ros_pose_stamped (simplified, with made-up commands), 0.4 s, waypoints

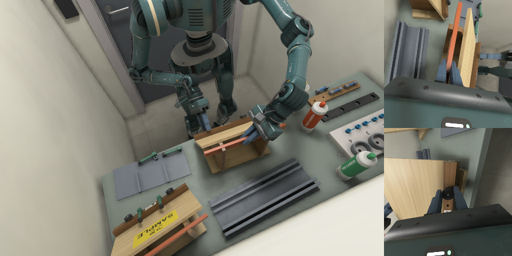R 409 -161 71, 82 -4 -57, -56 -24 -79, 28. L 578 -84 194, -4 -58 -81, -100 6 1, 9. Base. Camera 839 -321 842, -51 12 -86, 38 92 -10
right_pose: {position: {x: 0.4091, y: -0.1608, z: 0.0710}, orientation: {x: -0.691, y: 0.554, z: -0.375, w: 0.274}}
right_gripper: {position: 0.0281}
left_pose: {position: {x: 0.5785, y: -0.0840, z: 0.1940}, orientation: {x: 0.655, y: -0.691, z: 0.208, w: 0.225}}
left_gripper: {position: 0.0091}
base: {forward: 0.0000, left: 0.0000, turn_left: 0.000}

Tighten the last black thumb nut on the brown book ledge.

right_pose: {position: {x: 0.4084, y: -0.1600, z: 0.0696}, orientation: {x: -0.543, y: 0.703, z: -0.299, w: 0.349}}
right_gripper: {position: 0.0000}
left_pose: {position: {x: 0.5786, y: -0.0841, z: 0.1931}, orientation: {x: 0.654, y: -0.691, z: 0.208, w: 0.225}}
left_gripper: {position: 0.0000}
base: {forward: -0.0001, left: 0.0000, turn_left: 0.000}
